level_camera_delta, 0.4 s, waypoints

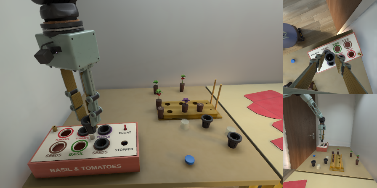R -177 283 392, 2 100 0, -88 2 47, 48. Base. Camera 487, -2 48 88, 100 4 0

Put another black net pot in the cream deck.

R449533496501502502496 B500500500
